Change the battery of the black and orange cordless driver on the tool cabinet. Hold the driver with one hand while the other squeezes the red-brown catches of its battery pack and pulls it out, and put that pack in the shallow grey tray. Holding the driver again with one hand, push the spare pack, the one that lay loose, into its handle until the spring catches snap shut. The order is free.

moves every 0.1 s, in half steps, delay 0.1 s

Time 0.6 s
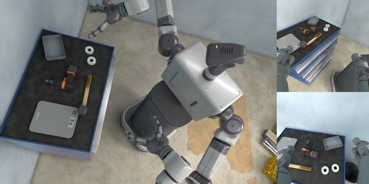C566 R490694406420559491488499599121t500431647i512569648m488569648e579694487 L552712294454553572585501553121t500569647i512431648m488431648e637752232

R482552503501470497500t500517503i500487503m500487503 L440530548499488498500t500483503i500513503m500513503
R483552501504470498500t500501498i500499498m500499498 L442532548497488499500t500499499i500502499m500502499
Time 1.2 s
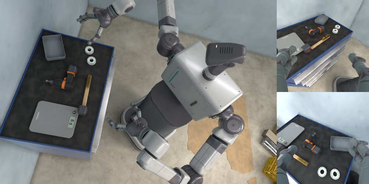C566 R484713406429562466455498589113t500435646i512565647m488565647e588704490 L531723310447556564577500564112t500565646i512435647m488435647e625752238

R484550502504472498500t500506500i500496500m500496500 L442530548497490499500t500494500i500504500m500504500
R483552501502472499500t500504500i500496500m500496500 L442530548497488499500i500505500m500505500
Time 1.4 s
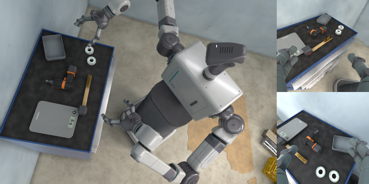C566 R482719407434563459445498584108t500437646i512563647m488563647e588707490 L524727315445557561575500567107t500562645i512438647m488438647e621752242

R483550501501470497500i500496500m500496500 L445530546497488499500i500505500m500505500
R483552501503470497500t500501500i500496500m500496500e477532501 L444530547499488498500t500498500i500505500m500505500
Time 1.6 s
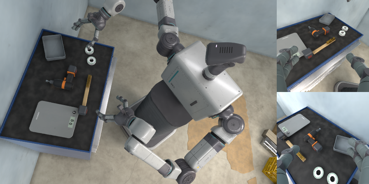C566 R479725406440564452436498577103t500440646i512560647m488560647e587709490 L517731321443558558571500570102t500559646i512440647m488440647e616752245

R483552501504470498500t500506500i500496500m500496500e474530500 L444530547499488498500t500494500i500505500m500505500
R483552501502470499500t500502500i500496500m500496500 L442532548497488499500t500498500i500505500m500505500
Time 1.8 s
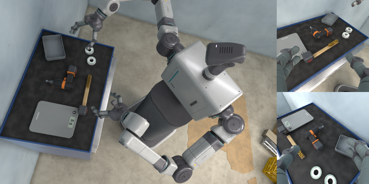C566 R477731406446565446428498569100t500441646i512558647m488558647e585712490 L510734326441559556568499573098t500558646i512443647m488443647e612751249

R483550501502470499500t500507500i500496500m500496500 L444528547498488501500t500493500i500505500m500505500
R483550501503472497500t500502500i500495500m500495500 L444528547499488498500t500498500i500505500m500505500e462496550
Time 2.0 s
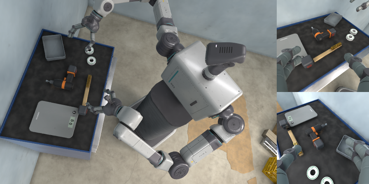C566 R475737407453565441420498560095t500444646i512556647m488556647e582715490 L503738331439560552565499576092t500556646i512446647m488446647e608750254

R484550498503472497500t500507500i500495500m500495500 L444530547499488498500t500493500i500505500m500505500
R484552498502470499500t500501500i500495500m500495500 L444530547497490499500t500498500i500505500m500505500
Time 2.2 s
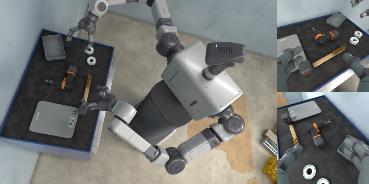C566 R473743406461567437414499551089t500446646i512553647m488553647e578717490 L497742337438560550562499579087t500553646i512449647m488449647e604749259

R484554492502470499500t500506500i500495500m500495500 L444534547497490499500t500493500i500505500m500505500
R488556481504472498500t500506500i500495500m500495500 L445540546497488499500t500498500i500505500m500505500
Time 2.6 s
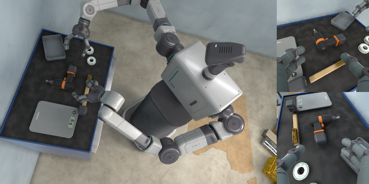C566 R470757403477568431405499530077t500453646i512547647m488547647e569718487 L483751347435562543555500583076t500548646i512455647m488455647e596746271

R497546467502478499500t500500499i500495500m500495500 L465548536500494500500t500497500e485506554
R499530477502486499500t500499500i500496500m500496500 L478534524500496500500
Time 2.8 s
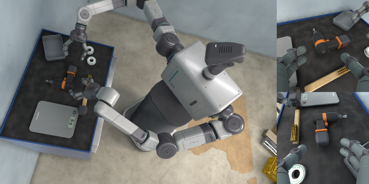C566 R469763399485569429402500520071t500456646i512545647m488545647e562718485 L478758352434563541552500585073t500548646i512457647m488457647e593746277

R501514487502492499500t500501500i500497500m500497500 L492516512t500496500
Rt500506500i500495500m500495500 Lt500496500
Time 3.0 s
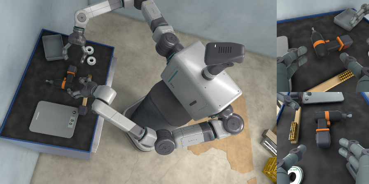C566 R468767397489569429401500516070t500455646i512542647m488542647e559718484 L475762355434563540552500586070t500546646i512458647m488458647e592747281

R506496498t500516498i500489499m500489499 L504498500t500491499i500508499m500508499
Rt500501500i500500499m500500499 Lt500483497i500514498m500514498
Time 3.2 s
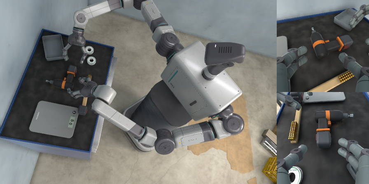C566 R468767397489570429401500515064t500459646i512540647m488540647e558718483 L475762355433563540551500586067t500543646i512459647m488459647e592747282

Ri500503500m500503500 Lt500501500i500499500m500499500
Lt500506501
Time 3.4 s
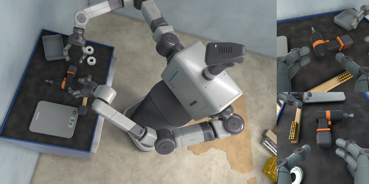C566 R469767397489570429401500515056t500463645i512537646m488537646e558718483 L475762355433563540551500586049t500533644i512467645m488467645e592747282

hold
R504492498 L506492498
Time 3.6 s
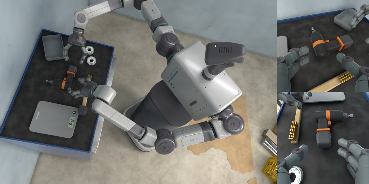C566 R468767397489570429401500515064t500459646i512540646m488540646e558718483 L475762355433563540551500586062t500540645i512461646m488461646e592747282

R506492498
hold
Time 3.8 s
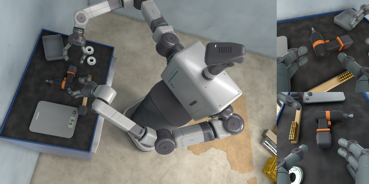C566 R468766397489570429401500515065t500458646i512541646m488541646e558718483 L476761355433563540551500586065t500542646i512459646m488459646e592747282

hold
hold
R500502496 L499504503
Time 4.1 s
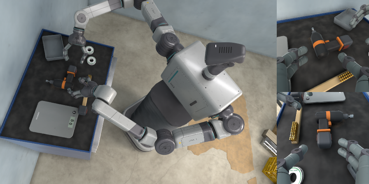C566 R469766397489570429401500515065t500458646i512541646m488541646e558718483 L476761355433563540551500586065t500542646i512459646m488459646e592747282

R499510487t500501500i500499500m500499500 L494514507t500499500i500501500m500501500
R498520479 L484528513500498500500
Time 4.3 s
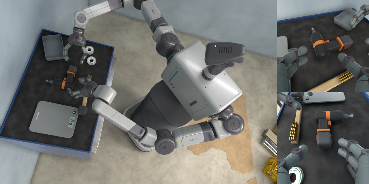C566 R468767396489570429401500515065t500458646i512541646m488541646e557718483 L475762355433563540551500586066t500542646i512459646m488459646e592747282

R495528472 L476536516
R496530469t500506499i500496500m500496500 L476542516t500495499i500504500m500504500
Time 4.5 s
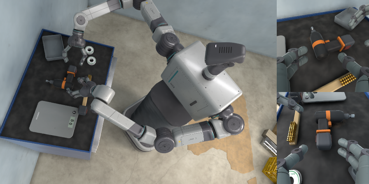C566 R468769394489570429401500515064t500459646i512540647m488540647e556718482 L473765356433563540551500586065t500542646i512460646m488460646e592747285

R498524473498500501500t500501500i500499500m500499500 L480540515t500499500i500501500m500501500
R500512485 L490520508e489476515
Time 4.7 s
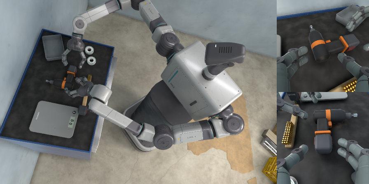C566 R467773391489570429401500515062t500460646i512539647m488539647e553718481 L470770358433563539551500586063t500541646i512460646m488460646e591747289

R502500495t500498500 Le488462492
L504494498e488462487
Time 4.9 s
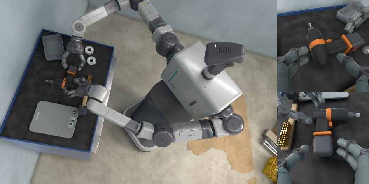C566 R466775389489569428401500515060t500461646i512538647m488538647e552718480 L468774359433563539551500586061t500540646i512461646m488461646e590745290

Le490466491
Le491464495
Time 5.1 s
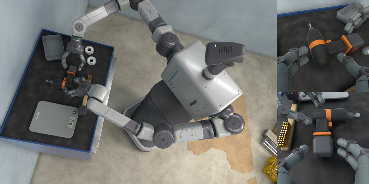C566 R467775389489569428401500515061t500460645i512539647m488539647e552718480 L468774359433563539551500586062t500540646i512461646m488461646e589741288

R501498497t500501500i500499500m500499500 L502500499t500499500i500501500m500501500e492470501
R503506490t500506500i500495500m500495500 L499512503t500493499i500505500m500505500e495490515
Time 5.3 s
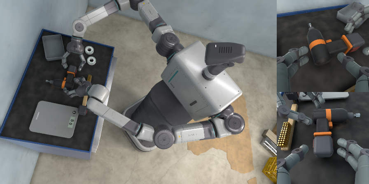C566 R467775389489569428401500515062t500460645i512539647m488539646e552718480 L468774359433563539550500586062t500540646i512461646m488461646e588737286

R502512484t500501500i500499500m500499500 L498522505t500499500i500501500m500501500
R500510485 L498518505t500499500i500501500m500501500
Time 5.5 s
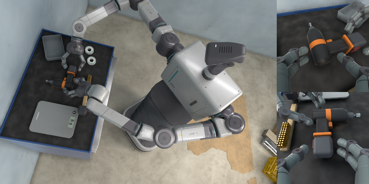C566 R466776388489569428401500515059t500461645i512538647m488538647e551718480 L468775359433563539550500586059t500539646i512462646m488462646e587735287

R501504491t500499500i500501500m500501500 L501510502
hold
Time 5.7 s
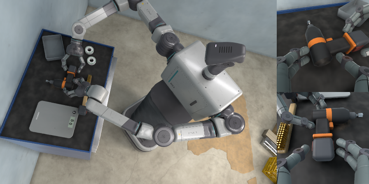C566 R466778386489569428401500515057t500462645i512537647m488537647e550718479 L467778360433563539551500586057t500538645i512463646m488463646e587736289

L504496500
hold
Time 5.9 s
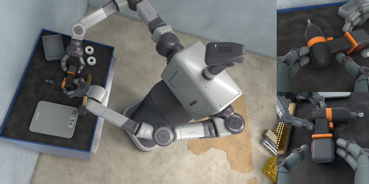C566 R466778385489569428401500515058t500462645i512537646m488537646e549718479 L467779360433563539551500586057t500538646i512463646m488463646e587737289

hold
Rt500501500i500499500m500499500 Lt500499500
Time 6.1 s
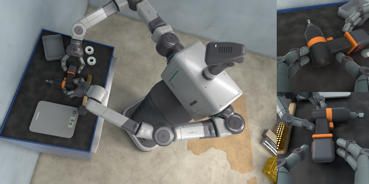C566 R466778386489569428401500515058t500462645i512537646m488537646e549718479 L467778360433563539551500586057t500538646i512463646m488463646e587737289

Rt500511498i500492499m500492499 Lt500490498i500507499m500507499
Rt500503500i500497500m500497500 Lt500498500i500502500m500502500
Rt500513498i500490499m500490499 Lt500489498i500509499m500509499
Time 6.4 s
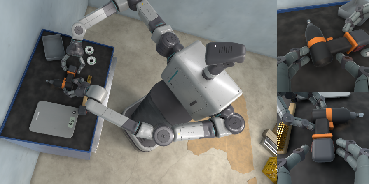C566 R466778386489569428401500515054t500464645i512535646m488535646e549718479 L467778360433563539551500586054t500535645i512464646m488464646e587737289

Rt500499501i500500501m500500501 Lt500493499m500506500
Ri500500501m500500501
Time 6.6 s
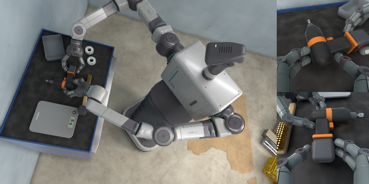C566 R466778386489569428401500515046t500469645i512532646m488532646e549718479 L467778360433563539551500586049t500533645i512466646m488467646e587737289

Rt500506499i500495499m500495499 Lt500496500
Rt500520494i500484496m500484496 Lt500495500i500506500m500503500
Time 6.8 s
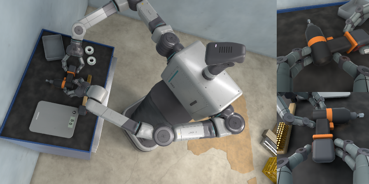C566 R466778386489569428401500515047t500468645i512532647m488532647e549718479 L467778360433563539551500586044t500530645i512468646m488471646e587737289

Rt500531488i500475493m500475493 Lt500493499i500507499m500504499
Ri500477493m500477493 Lt500492498i500507499m500504499
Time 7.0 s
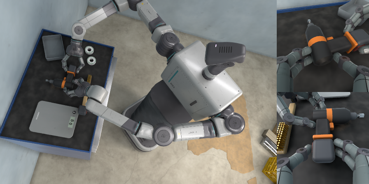C566 R466778386489569428401500515040t500472645i512530646m488529646e549718479 L467778360433563539551500586043t500530645i512469646m488471646e587737289

Rt500527489i500478493m500478493 Lt500490498i500508499m500505499
Rt500526489 Li500509499m500505499
Rt500533484i500473490m500473490 Lt500489498m500506499
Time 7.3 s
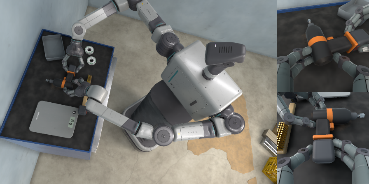C566 R466778386489569429401500515036t500474644i512528646m488528646e549718479 L467778360433563539551500586042t500530645i512469646m488472646e587737289

Rt500537480i500469488m500469488 Lt500488497i500510498m500507499
R503496501 Lt500487497i500511498m500508499
R504496505t500539479i500466487m500466487 Lt500486496i500512497m500508498
R505496511 Lt500485496i500513497m500509498
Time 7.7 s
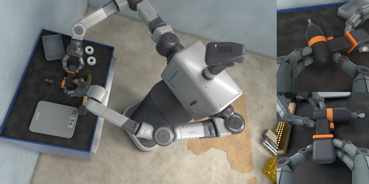C566 R466778386489569428401500515035t500475644i512528646m488528646e550718479 L467778360433563539551500586041t500530645i512470647m488473646e587737289

R507496521e508506503 L503498497500498500500t500483495
R508496531e514508507
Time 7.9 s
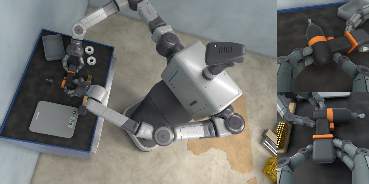C566 R466778386489569428401500515035t500475644i512527646m488527646e550718479 L467778361433563540551500586040t500530645i512471646m488474646e587737289

R508496540e516506508 Lt500480494m500508498
R507496544 L502498488500496500500t500478493
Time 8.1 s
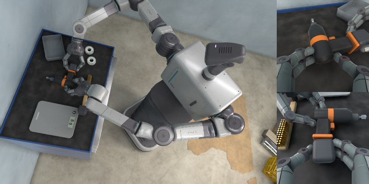C566 R467778389489569428401500515035t500475644i512527646m488527646e552719480 L467778362433563540551500586039t500532646i512475645m488476646e587737290

R506496547 Lt500476492i500506499
R506496534 Lt500476492i500509498m500510497
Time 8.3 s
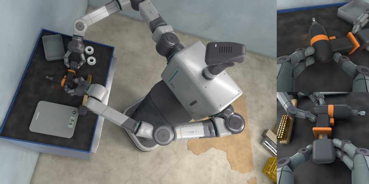C566 R467778394489569428401500515035t500475644i512527646m488527646e554719481 L467778361432563538549500587038t500529645i512474646m488475646e587736290

R505496517 L505498496500498500500i500514497m500514496
R506496508 L504498498i500516496m500516495
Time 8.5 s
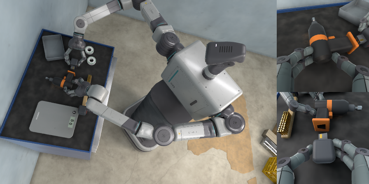C566 R468778397489569428401500515035t500475644i512527646m488527646e556719483 L467778360432563538549500587037t500527645i512472646m488473646e587736289

R504496505 Lt500479493i500517496m500517495
Lt500478493
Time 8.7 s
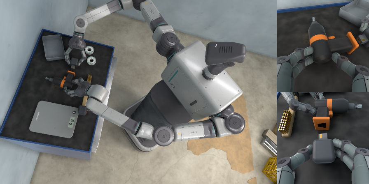C566 R468778398489569428401500515035t500475644i512527646m488527646e557719483 L467778360432563538549500587037t500527645i512472646m488473646e587736289

Lt500477492m500518495
Lt500476491i500518495m500518494
R504492498 Lt500475491m500519494
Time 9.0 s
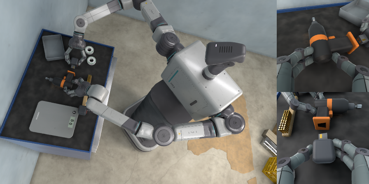C566 R468778398489569428401500515035t500475644i512527646m488527646e557719483 L467778360432563538549500587037t500527645i512473646m488474646e587736289

R504482498500504500500 Lt500474490i500519495
R502464499500508500500 Lt500483495i500513497m500513497
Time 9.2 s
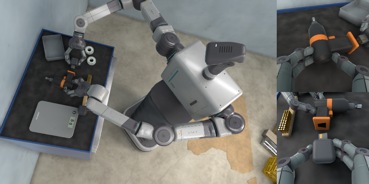C566 R468778398489569428401500515035t500475644i512527646m488527646e557719483 L467778360432563538549500587037t500527645i512473646m488474646e587736289

R501444502500514500500 Lt500496499i500503499m500503499
R500434504500518500500 Lt500501500i500499500m500499500
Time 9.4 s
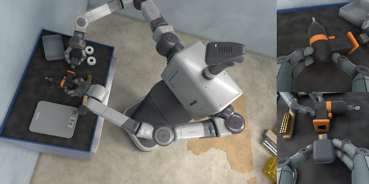C566 R468775398487569429402500518035t500475644i512527646m488527646e558719483 L467778360432563538549500587037t500527645i512473646m488474646e587736289

R492446512501522502500 Lt500501500i500498500m500499500
R483464518500526500500 Lt500499500i500499500
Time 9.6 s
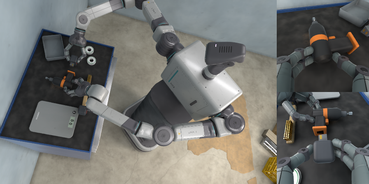C566 R467768399482569430403500525035t500475644i512527646m488527646e561718485 L467778360432563538549500587039t500529645i512472646m488473646e587736289

R477480523500530500500 L504496498t500500499i500499500m500499500
R471488525501530502500e508500503 L504490500t500503500i500496500m500496500
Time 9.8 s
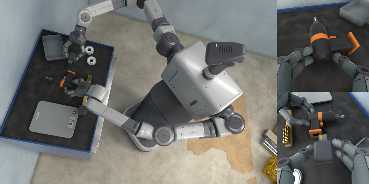C566 R465764400475569432406500534035t500475644i512527646m488527646e562717485 L467779360432563538548500588041t500530645i512471646m488472646e587736289

R471490525500530500500e505504502 L504482500t500507500i500494500m500493500
R472490527500530500500e503496501 L508470499t500505500i500496500m500495500
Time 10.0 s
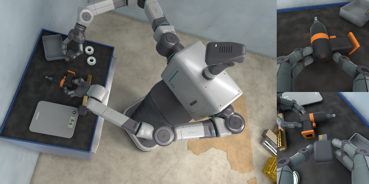C566 R461763403467569436411499545035t500475644i512527646m488527646e564717486 L467778360432563538548500588042t500530645i512470646m488472646e587736289

R472492527501530502500 L514450497t500506500i500494500m500493500
R472490527501532502500 L525430498500502500500t500503500i500497500m500496500
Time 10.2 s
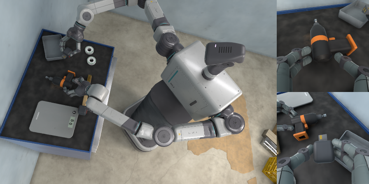C566 R458763406460569440416500555035t500475644i512527646m488527646e564717486 L467776360432563538548500588050t500535645i512467646m488467646e587735288

R472490527500532500500 L545426505499502498500t500504500i500496500m500495500
R471490525501530502500 L561430512499504498500i500497500
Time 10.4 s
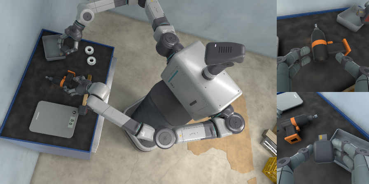C566 R454763410453569445424499565035t500475644i512527646m488527646e565715486 L469768360432563538549500587055t500537645i512464646m488464646e587732284

R471492525501530502500 L575438519499506498500
R471494525500532500500 L585448523497506499500t500502500i500497500m500498500
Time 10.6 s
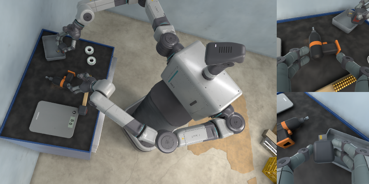C566 R450762413447569451432499573035t500475644i512527646m488527646e564714486 L475761361433563539550500587059t500539645i512463646m488462646e588728279

R473500524500532500500 L592464525497506499500
R473506524501532502500 L597474525499506498500t500502500m500498500
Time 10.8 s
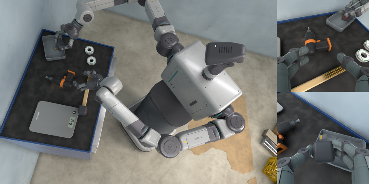C566 R446762416441569457441499581035t500475644i512527646m488527646e563712486 L484756364434564539552500586061t500539645i512462646m488462646e589725273

R476512521501530502500 L595482526498506496500
R479514517500526500500 L598484527498508496500
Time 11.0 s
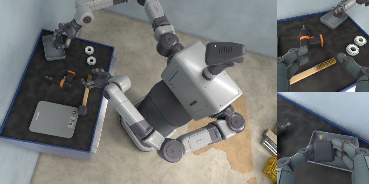C566 R443763419436569465451499587035t500475644i512527646m488527646e562711485 L494753366435564540553501585062t500540645i512460646m488461646e591722268

R486508512500518500500 L593484527499506498500m500499500
R492502508500512500500 L585486523499506498500e505498487
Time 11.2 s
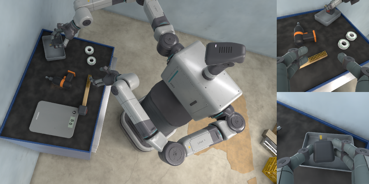C566 R440765421433569471460499592035t500475644i512527646m488527646e560710484 L505751369437565542556501583064t500541645i512460646m488460646e592721265

L561490516
R504498500 L538494508499502498500
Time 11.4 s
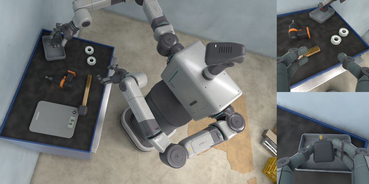C566 R439766422432569475464499593035t500475644i512527646m488527646e559710484 L514750372438566543557501582064t500541645i512460646m488460646e593720263

R504496500501502502500 L519494503
hold
